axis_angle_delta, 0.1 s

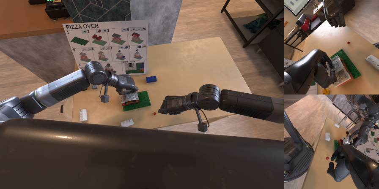R 223 -105 93, 0 1 -100, 0 100 1, 0, tips 17 37 106, 18 57 108, 6 44 74, -10 40 66, -21 39 59. L 315 100 90, -1 1 -100, -29 96 1, 8, tips 18 -30 107, 18 -61 108, 7 -45 65, -10 -42 58, -22 -41 52. Base. Head 5 66. Camera 54 5 692, 39 4 -92, 9 -100 0

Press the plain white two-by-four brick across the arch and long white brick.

right position: 0.0 0.0 0.0; gripper: 0.0; thumb: 0.0 0.1 -0.1; index: 0.0 0.0 0.0; middle: 0.0 -0.1 0.1; ring: 0.0 0.0 -0.1; little: 0.0 0.0 0.0
left position: -0.1 0.1 -0.3; gripper: 0.0; thumb: 0.0 -0.3 -0.2; index: 0.1 0.6 -0.3; middle: 0.0 0.0 0.0; ring: 0.0 0.0 0.0; little: 0.0 0.0 0.0
base: 0.0 0.0 0.0
